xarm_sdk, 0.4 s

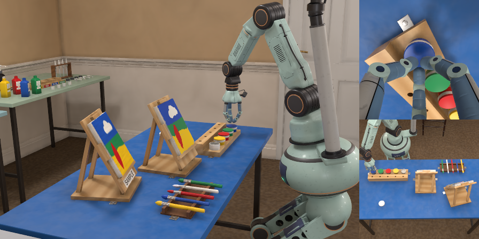R 253 -281 80, 0 0 -100, -26 97 0, 5, tips 0 -10 147, 9 5 147, -9 6 146. Base. Camera 266 1743 608, 12 -96 -25, -99 -12 -1
arm.set_servo_cartesian([252.9, -281.3, 80.1, 179.8, -0.2, -164.9])
arm.set_gripper_position(30)
arm.move_thumb(0.0, -10.3, 146.6)
arm.move_index(9.0, 5.4, 146.7)
arm.move_middle(-9.4, 5.6, 146.4)
base.move(0.0, 0.0, 0.0)

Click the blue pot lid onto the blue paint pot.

arm.set_servo_cartesian([252.9, -281.3, 77.6, 179.8, -0.2, -164.9])
arm.set_gripper_position(29)
arm.move_thumb(0.0, -9.4, 146.1)
arm.move_index(8.2, 4.6, 145.9)
arm.move_middle(-8.9, 4.7, 145.7)
base.move(0.1, -0.1, 0.0)
